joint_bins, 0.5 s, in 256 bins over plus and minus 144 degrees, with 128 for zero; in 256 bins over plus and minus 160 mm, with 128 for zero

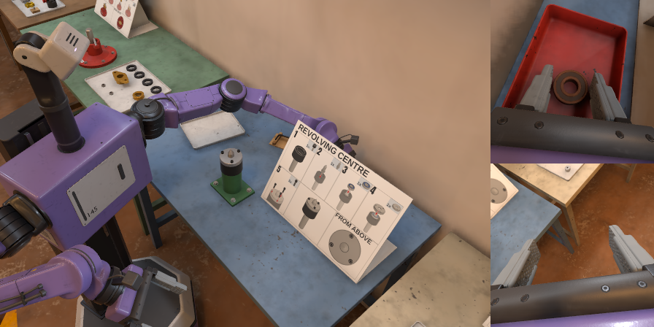R joints 143 67 58 124 75 59 18, 529 -183 1103, 68 35 -64, 46 -89 0, 94. L joints 81 70 76 54 137 37 -69, 641 604 828, 75 -15 -64, -19 -98 0, 51. Torso joints 684. Base. Camera 852 -402 1883, -39 59 -71, 84 54 -1

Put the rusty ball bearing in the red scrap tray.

128 128 128 128 128 128 128 255 131 129 127 129 125 129 130 174 128 128 128 128
